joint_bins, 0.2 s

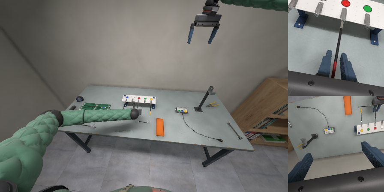R joints 124 47 -107 92 -67 97 -136, 800 -296 741, 0 0 -100, 0 100 0, 110. L joints 55 39 -92 106 6 -66 -94, 775 105 117, 74 -1 -67, -5 -100 -3, 20. Torso joints 914. Camera 149 3 880, 74 3 -67, 4 -100 0

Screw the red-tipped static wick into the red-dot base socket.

128 129 128 128 128 128 128 255 105 129 140 124 57 141 176 46 128
